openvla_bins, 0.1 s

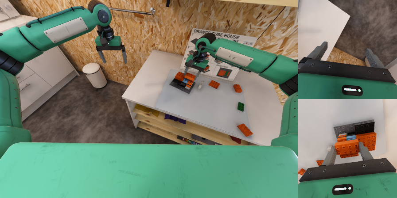R 274 -155 652, 0 56 83, -83 -47 32, 62. L -192 -216 560, 0 57 82, -100 -1 1, 110. Base. Camera 574, 0 -57 -82

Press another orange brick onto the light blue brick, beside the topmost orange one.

128 128 128 128 128 128 122 128 128 128 128 128 128 255 128 128 128
